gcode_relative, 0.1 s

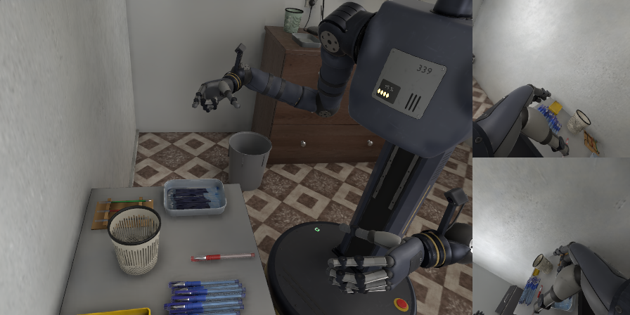R 347 -373 839, 44 89 -14, 89 -45 -1, 72, tips 15 -12 123, 15 105 124, 6 44 74, -10 40 68, -21 39 61. L 411 137 815, 49 -84 -23, -87 -47 -14, 96, tips 15 12 123, 21 -106 124, 4 -106 125, -13 -107 122, -28 -104 102. Camera 827 316 1263, -52 -63 -58, -81 58 10

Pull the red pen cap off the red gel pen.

T1 G91 G1 X0.0 Y0.0 Z0.0 A0.0 B0.0 C0.0 S71.9
T2 M100 (index) -2.0 0.0 0.0
T2 M100 (middle) 0.0 14.5 -2.0
T2 M100 (ring) 0.0 9.5 0.5
T2 M100 (little) 0.0 2.5 1.5
